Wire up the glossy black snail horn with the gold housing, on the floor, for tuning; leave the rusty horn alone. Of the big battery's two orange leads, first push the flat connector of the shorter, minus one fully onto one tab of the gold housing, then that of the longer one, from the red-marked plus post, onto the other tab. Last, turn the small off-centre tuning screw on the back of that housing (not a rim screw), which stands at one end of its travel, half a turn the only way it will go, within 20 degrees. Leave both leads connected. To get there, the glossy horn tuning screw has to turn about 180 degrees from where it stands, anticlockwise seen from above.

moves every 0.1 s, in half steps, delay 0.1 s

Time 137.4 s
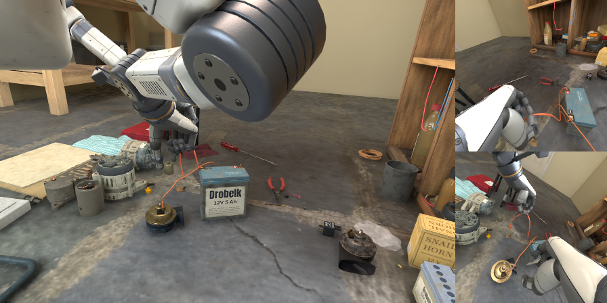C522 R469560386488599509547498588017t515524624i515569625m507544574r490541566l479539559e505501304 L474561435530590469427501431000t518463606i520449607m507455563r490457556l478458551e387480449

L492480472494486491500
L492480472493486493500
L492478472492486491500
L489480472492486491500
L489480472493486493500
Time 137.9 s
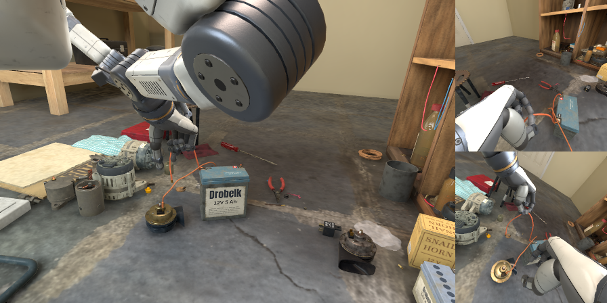C522 R469560386488599509547498588017t515524624i515569625m507544574r490541566l479539559e505501304 L471555427542585468438501422000t518463606i520449607m507455563r490457556l478458551e383480447

L491480470493486493500
L491480470493486493500
L492480472494484491500
L491482473494486491500
L495490483496492496500
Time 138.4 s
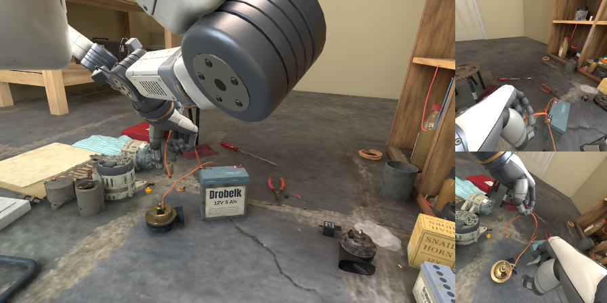C522 R469560386488599509547498588017t515524624i515569625m507544574r490541566l479539559e505501304 L469549419552580470450501414000t518463606i520449607m507455563r490457556l478458551e378483443

hold
hold
hold
hold
hold
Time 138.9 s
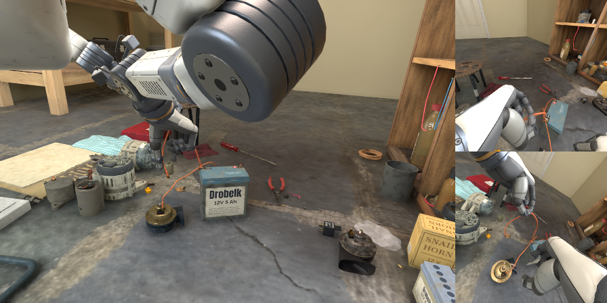C522 R469560386488599509547498588017t515524624i515569625m507544574r490541566l479539559e505501304 L469548418554579470452500412000t518463606i520449607m507455563r490457556l478458551e377484441

hold
hold
hold
hold
hold
